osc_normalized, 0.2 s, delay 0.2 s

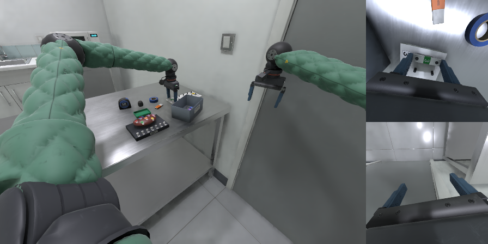R 854 157 135, 0 0 -100, 0 100 0, 110. L 770 684 32, 0 0 -100, 20 98 0, 69. Camera 131 62 428, 64 53 -55, 63 -77 0

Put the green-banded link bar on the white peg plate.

[0.000, 0.000, 0.000, 0.000, 0.000, 0.000, -1.00, 0.001, -0.001, -0.005, 0.000, 0.000, 0.000, -0.08]
